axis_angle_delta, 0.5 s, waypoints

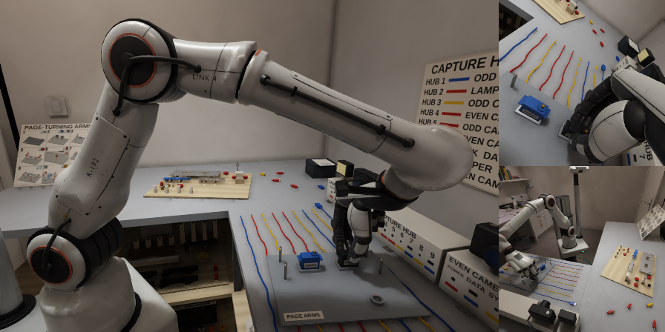R 479 -351 50, 2 3 -100, 71 70 4, 15, tips 21 47 176, 34 82 178, 9 83 178, -15 61 80, -31 60 72. Base. Camera -17 -500 380, 71 65 -27, 67 -74 0

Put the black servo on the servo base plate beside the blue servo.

position: 0.0 0.0 -0.2; gripper: 0.2; thumb: 0.0 0.0 0.0; index: 0.0 0.0 0.0; middle: 0.0 0.0 0.0; ring: 0.1 0.0 -0.1; little: 0.1 0.0 0.0
base: 0.0 0.0 0.0
